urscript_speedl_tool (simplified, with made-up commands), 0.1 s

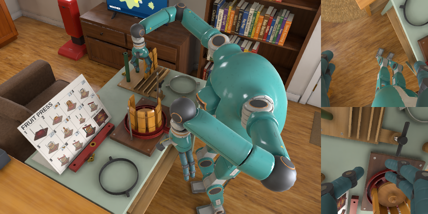R -100 916 1197, 6 100 -1, 97 -6 -25, 33, tips 0 -26 145, 12 25 146, -12 25 147. L 60 761 506, -1 100 1, -47 -1 88, 126, tips 0 75 145, 12 -74 147, -12 -74 147. Base. Camera 1129, 0 71 70, 100 0 0

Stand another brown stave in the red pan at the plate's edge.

right: speedl(in_tool([0.268, -0.065, 0.011, -0.01, -0.04, 0.39]), a=5)
right: rq_move(187)
right: set_thumb([0.000, 0.000, 0.000])
right: set_index([0.000, 0.000, 0.000])
right: set_middle([0.000, 0.000, 0.000])
left: speedl(in_tool([0.000, 0.000, 0.000, 0.00, 0.00, 0.00]), a=5)
left: rq_move(0)
left: set_thumb([0.000, 0.000, 0.000])
left: set_index([0.000, 0.000, 0.000])
left: set_middle([0.000, 0.000, 0.000])
set_base([0.000, 0.000, 0.00])
